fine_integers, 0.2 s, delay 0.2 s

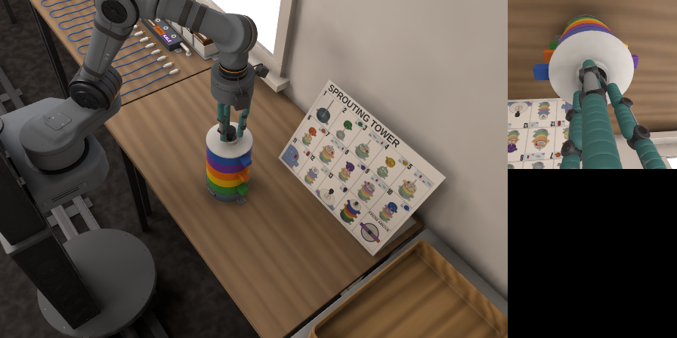R 439 -217 248, 0 0 -100, -68 73 0, 38. Base. Camera -23 -810 1092, 41 44 -80, 79 -61 8
43858,-21716,24801,11451,-29226,-15,3768,0,0,0

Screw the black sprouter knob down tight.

43859,-21716,24784,22482,-21885,24,3771,0,-13,0
